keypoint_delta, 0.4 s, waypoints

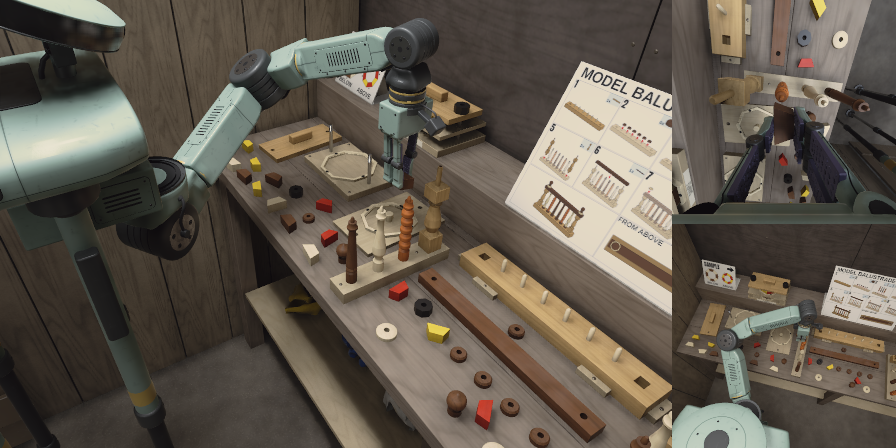R 122 534 855, 0 100 -1, -79 0 -61, 23. Base. Camera 763, 0 61 79, 100 0 0

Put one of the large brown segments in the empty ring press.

R489541661483499485518499515 B500500500
